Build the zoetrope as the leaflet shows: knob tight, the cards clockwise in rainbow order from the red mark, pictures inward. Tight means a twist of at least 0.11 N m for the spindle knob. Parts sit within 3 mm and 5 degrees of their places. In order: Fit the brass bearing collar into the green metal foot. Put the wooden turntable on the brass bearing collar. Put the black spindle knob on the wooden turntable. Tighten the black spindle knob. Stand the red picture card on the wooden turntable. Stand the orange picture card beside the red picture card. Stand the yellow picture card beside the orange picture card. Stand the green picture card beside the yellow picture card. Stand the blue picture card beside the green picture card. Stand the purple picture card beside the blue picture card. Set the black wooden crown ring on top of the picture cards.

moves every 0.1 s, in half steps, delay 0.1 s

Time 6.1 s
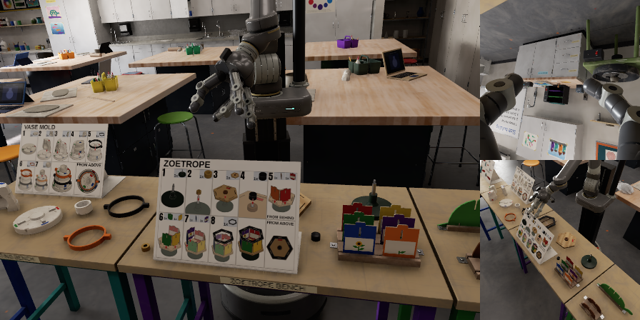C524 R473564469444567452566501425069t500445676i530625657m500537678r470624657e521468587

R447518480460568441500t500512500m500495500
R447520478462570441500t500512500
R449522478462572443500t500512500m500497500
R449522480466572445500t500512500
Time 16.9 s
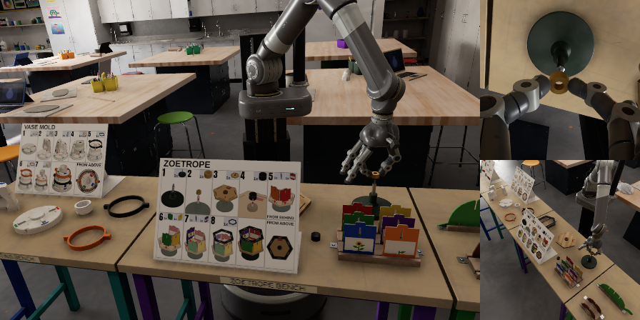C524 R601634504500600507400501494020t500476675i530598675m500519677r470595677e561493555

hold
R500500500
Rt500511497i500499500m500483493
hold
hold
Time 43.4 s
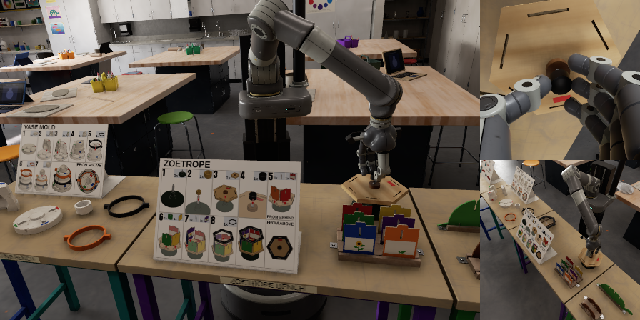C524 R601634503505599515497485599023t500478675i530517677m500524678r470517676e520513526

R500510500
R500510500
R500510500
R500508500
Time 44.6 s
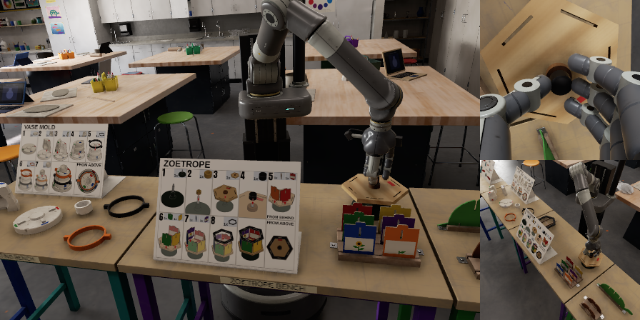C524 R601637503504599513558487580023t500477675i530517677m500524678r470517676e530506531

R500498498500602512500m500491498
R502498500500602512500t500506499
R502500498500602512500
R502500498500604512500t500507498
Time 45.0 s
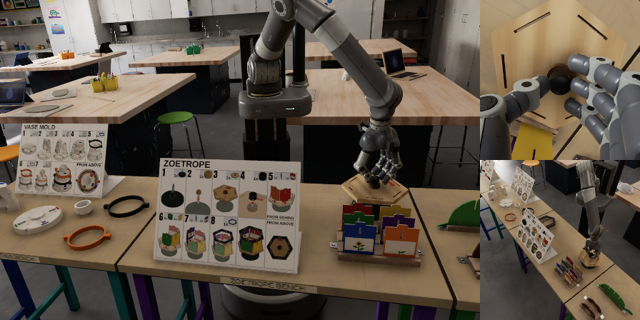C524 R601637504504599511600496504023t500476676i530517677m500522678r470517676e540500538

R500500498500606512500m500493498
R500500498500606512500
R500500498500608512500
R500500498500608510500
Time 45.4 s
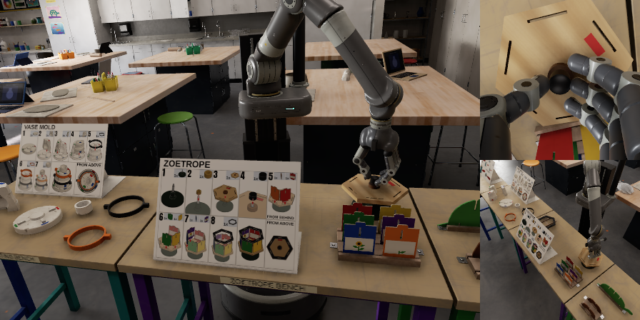C524 R601637504503600508570504429023t500476676i530517677m500522678r470517676e549496544

R500500500498606510500
R500500500498608510500
R500500500498612508500
R500500500498612506500
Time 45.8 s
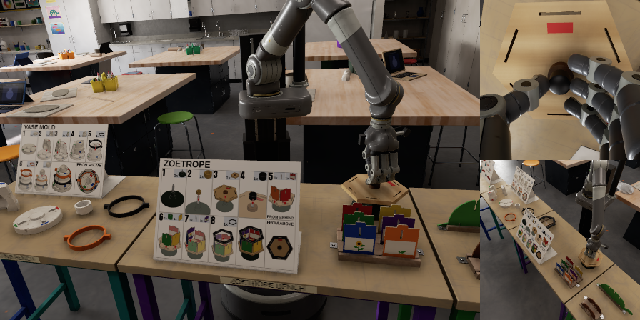C524 R601637504502600506503506400023t500475676i530517677m500522678r470517676e555495549

R498500500498612506500
R498500500498612506500
R500500500498612506500
R500500500498614506500
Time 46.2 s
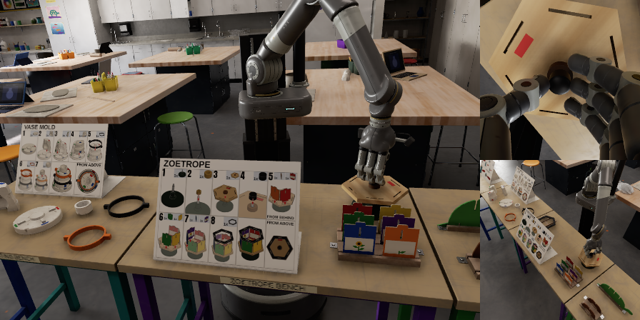C524 R601637504501600503418503443023t500475676i530517677m500522678r470517676e566494558

R498500500498614504500
R498500502498612502500
R500500502498606502500
R500500502498586502500
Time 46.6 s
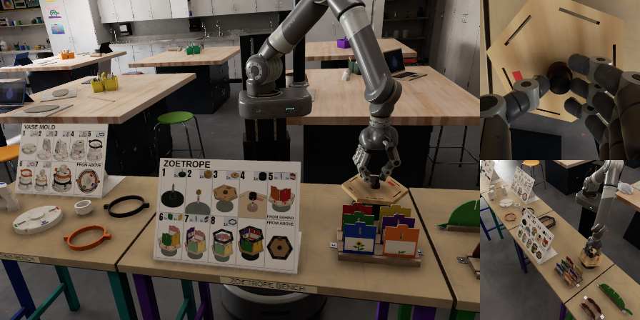C524 R601637504501600501403501525023t500476676i530517677m500522678r470517676e574495565

R498500502498560502500t500506498i500499500m500495499
R498500500498532502500t500502500i500499500m500498500
R498500500500512500500t500499500i500501500m500501500r500501500
Rt500497500i500503500m500502500r500503500
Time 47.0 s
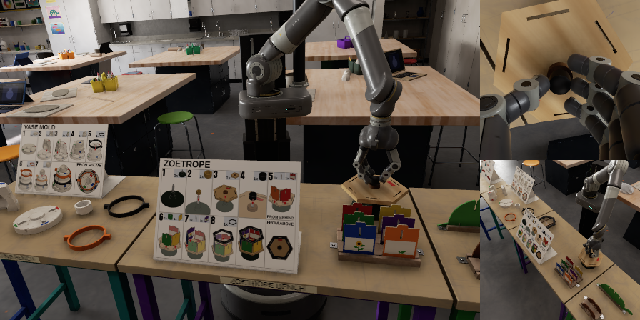C524 R601637504500600500415500553025t500475676i530517677m500523679r470517676e578496568

R498500500500500500500t500496499i500505500m500503499r500504500
Rt500496499i500506500m500504499r500506500
Rt500495500i500508501m500505500r500507501
Rt500497500i500507501r500507501
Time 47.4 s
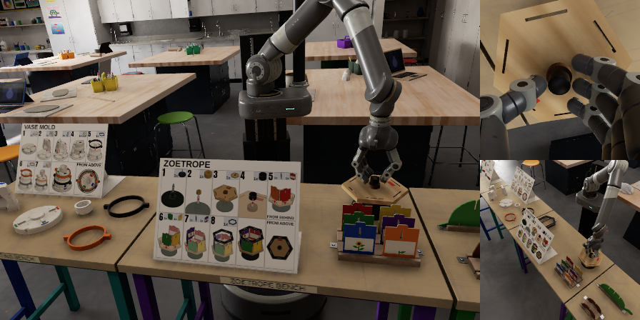C524 R601637504500600500415500553033t500470676i530523677m500527678r470523677e578496568

R500500500500494500500i500505501r500505501
R500500500500472500500r500503501
R500500500500446500500
R500500500500418500500i500501500
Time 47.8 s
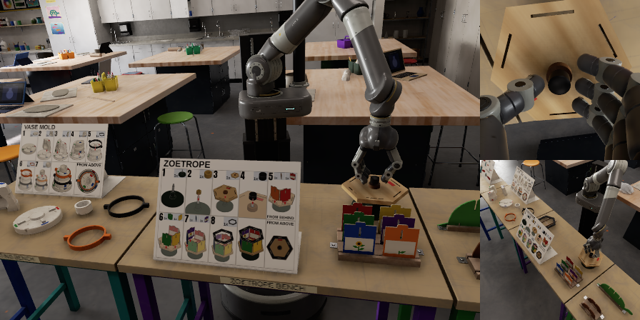C524 R601637504500600500408500539037t500469676i530528678m500529678r470528678e577496567

R500500500500396500500
R500500500500388500500
R500500500500388500500
R500500500500388500500
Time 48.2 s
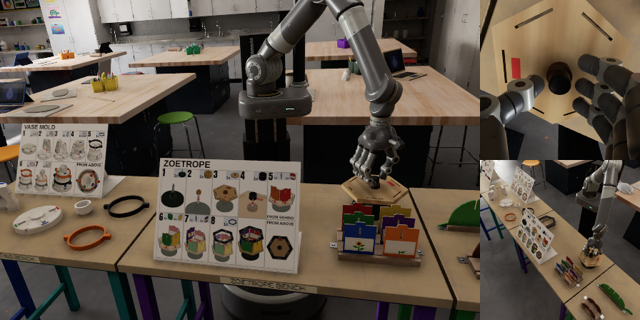C524 R601637504500600500408500462037t500469676i530529678m500529678r470529678e570494562

R500500500500388500500
R500500502502386500500
R500500502502386500500
R498500500500388500500
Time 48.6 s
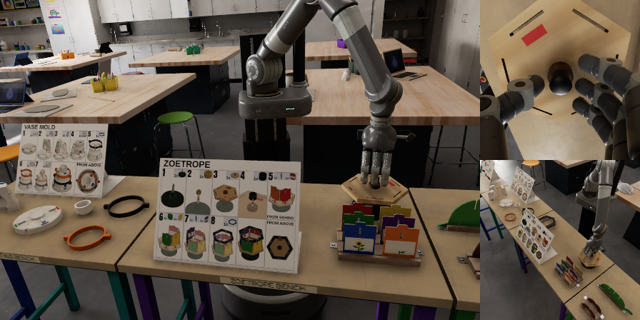C524 R601637504500600500482500402037t500469676i530529678m500529678r470529678e561493555

R498500500500388500500
R498500500502388500500
R498500500502388500500
R500500500500388500500
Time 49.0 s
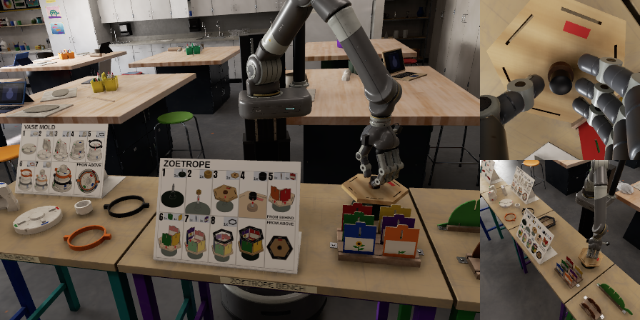C524 R601637504500600500565500424037t500469676i530529678m500529678r470529678e553494549

R500500500500388500500
R500500500500390500500
R498502498500392500500
R498502500502392500500
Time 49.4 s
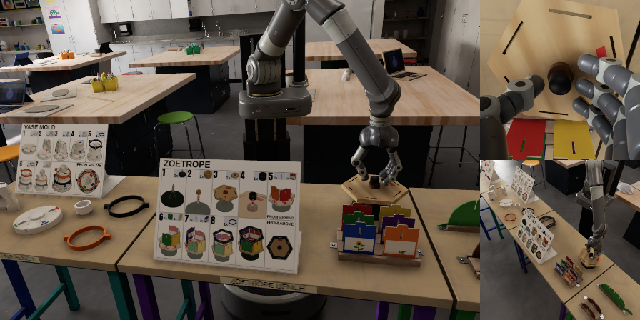C524 R601637504500600499600500500037t500469676i530529678m500529678r470528678e546495544

R500500500500392500500
R502500498500394500500
R500500500500394500500
R500500498500394500500
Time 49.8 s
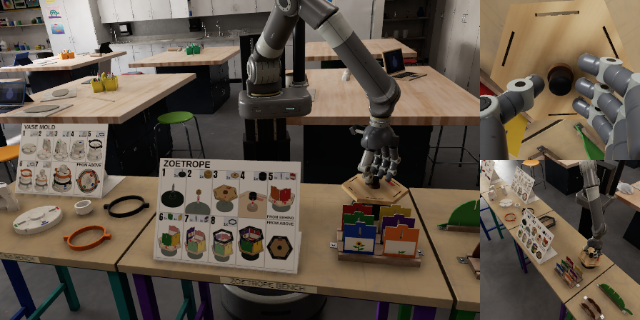C524 R601637504500600500574500567037t500469676i530529678m500529678r470529678e541498540

R500500500500396500500t500501500i500499500m500499500r500499500e467522473
R502502500500410500500t500505500i500495500m500495500r500495500
R500502498500430500500
R500500500500456500500t500505500i500495500m500495500r500495500
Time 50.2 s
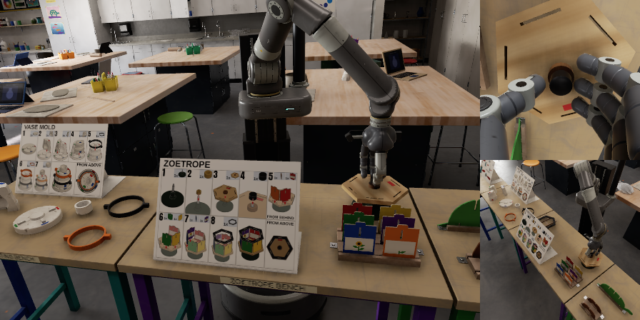C524 R601637504500600500504500600030t500472676i530525678m500525678r470525678e534502534

Rt500505500i500495500m500495500r500495500
R500500502500498500500t500505500i500495500m500499500r500496500
R500500500t500501500i500500499m500499500r500500499
Rt500503498i500500499m500497498r500500499
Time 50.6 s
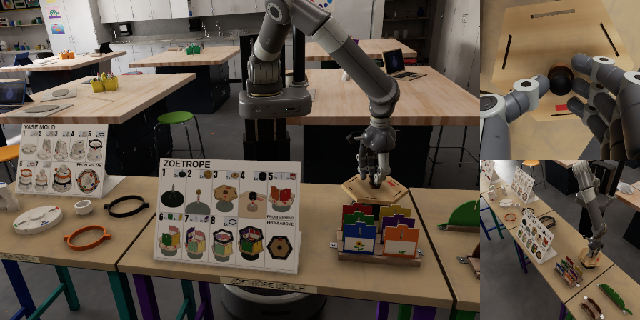C524 R601637504500600500496500600025t500476676i530520678m500524679r470521678e533502534

R500500500500516500500t500506497i500499499m500495498r500499499
R498500500500540500500
R498500502500566500500i500498500m500495499r500498500e527482521
R498498502500588500500t500505499
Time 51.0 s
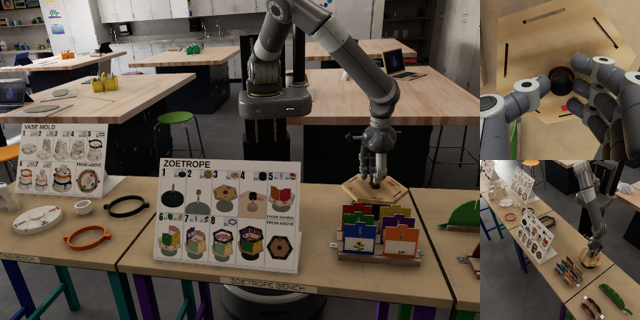C524 R601638504500600500526500597023t500477675i530520677m500524678r470520677e537501536

R500498502500600500500
R500498502500606500500i500499500r500499500
R500500502500606500500m500494499r500499500
R500500502500606500500t500506499i500499500
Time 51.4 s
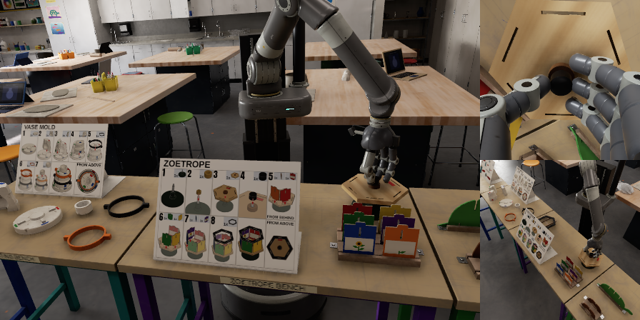C524 R601638504500600500588500548023t500477675i530519677m500524678r470519677e543497541

R500498502500608500500t500506498r500499500
R500500502500610500500t500507498i500499500m500494498r500499500
R500500502500612500500i500499500m500493498
R502500502500612500500r500499500
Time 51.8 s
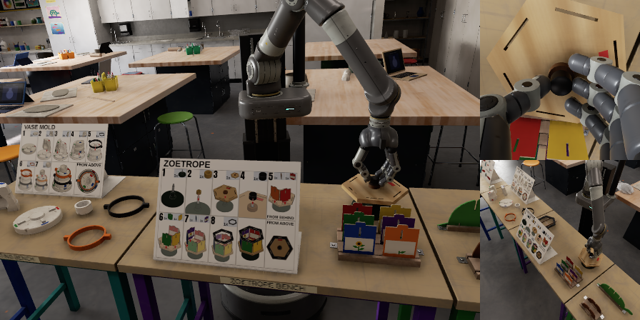C524 R601638504500600500597500476023t500477675i530518677m500524678r470518677e548495545

R502500500500614500500
R502500500500612500500
R502500500500612500500
R502500500500614500500
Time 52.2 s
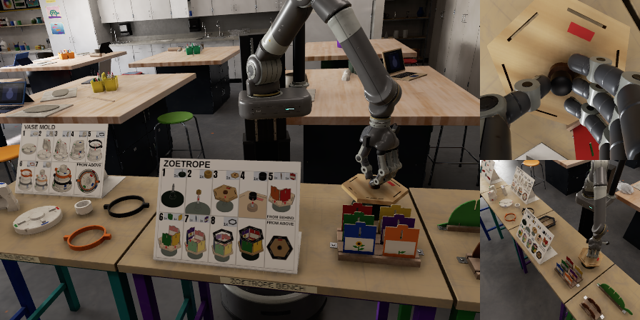C524 R601638504500600500533500406023t500477675i530517677m500524678r470517677e557494551

R500500500500612500500
R500500500498612500500
R500500498498612500500
R500500498500614500500
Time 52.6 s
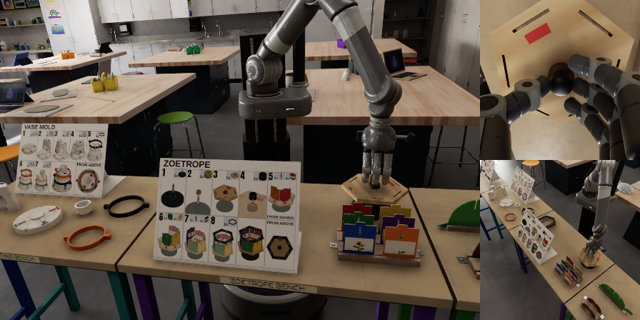C524 R601638504500600500458500409023t500477675i530517677m500524678r470517677e563493556

R500500498500614500500
R500500498500612500500
R500500500500612500500
R498500500500614500500
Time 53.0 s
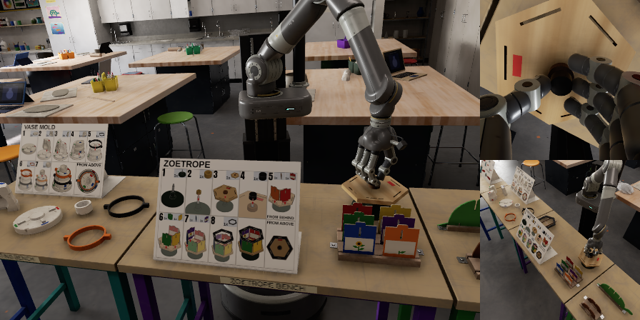C524 R601638504500600500403500475023t500477675i530517677m500524678r470517677e571494562

R498500498500606500500
R498500500500582502500
R498500500500556502500t500504499m500495499
R498500500500530500500t500501500m500499500
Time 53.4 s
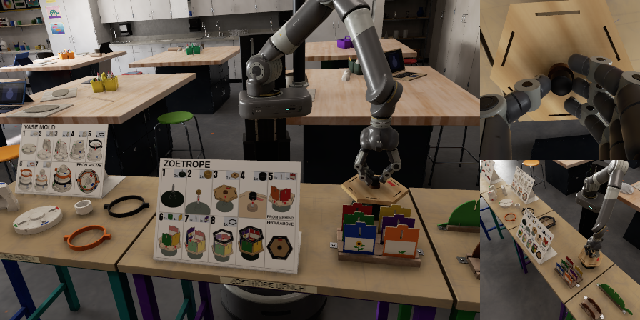C524 R601638504500600500413500549023t500477676i530517677m500524679r470517677e579497569

R498500500500510500500t500499500i500501500m500501500r500501500
R498500500500502500500t500498500i500503500m500502500r500503500
Rt500497500i500504500m500504500r500504500
Rt500495499i500507500m500505499r500508500
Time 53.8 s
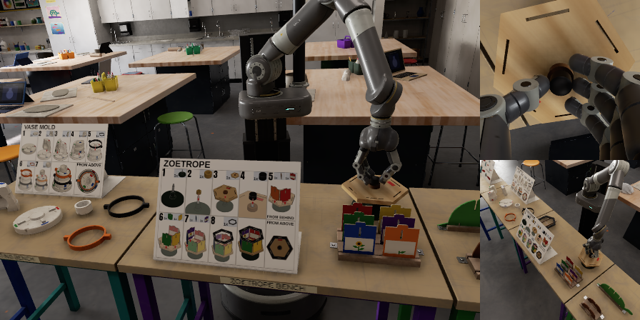C524 R601638504500600500415500553028t500475676i530520677m500526679r470519677e580497569

Rt500493500i500508501r500508501
Rt500495500i500507501m500502500r500507501
R502500500500492500500t500498500
R500500500500470500500
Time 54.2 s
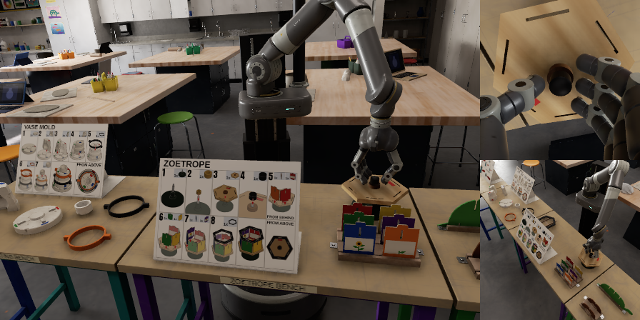C524 R601638504500600500414500551037t500469676i530528678m500530678r470527678e580497569

R500500500500444500500m500499500
R500498502500416500500i500501500r500501500
R500498502500396500500
R498500500500388500500
